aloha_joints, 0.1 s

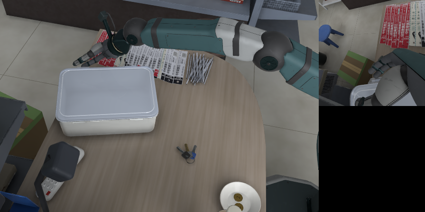R joints 8 64 41 34 114, 905 -92 119, 78 45 -43, 6 -74 -66, 57, tips 15 11 124, 21 82 125, 4 83 125. Torso joints 485. Camera 556 653 871, 8 -64 -76, -98 -19 6
[0.138, 1.109, 0.709, 0.591, 1.989, 0.59, 0.015, 0.011, 0.124, 0.021, 0.082, 0.125, 0.004, 0.083, 0.125, 0.485]

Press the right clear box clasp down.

[0.131, 1.098, 0.747, 0.566, 1.991, 0.60, 0.015, 0.010, 0.124, 0.021, 0.083, 0.125, 0.004, 0.083, 0.125, 0.485]
